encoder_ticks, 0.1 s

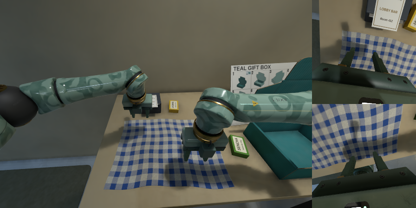R joints 106 39 -93 127 -123 106 54, 406 -130 96, 1 1 -100, 0 -100 -1, 52. L joints 104 20 -92 86 -134 99 37, 603 71 98, 26 1 -96, 1 -100 0, 52. Torso joints 225. Base. Head 0 38. Camera 203 0 472, 79 0 -61, 0 -100 0
3255,2495,991,3489,652,3254,2660,52,3233,2275,1001,3028,526,3178,2470,52,225,0,0,2048,2048,2478

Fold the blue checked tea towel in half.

3253,2494,989,3487,651,3252,2660,52,3230,2274,1000,3026,526,3177,2469,52,226,0,0,2048,2047,2478
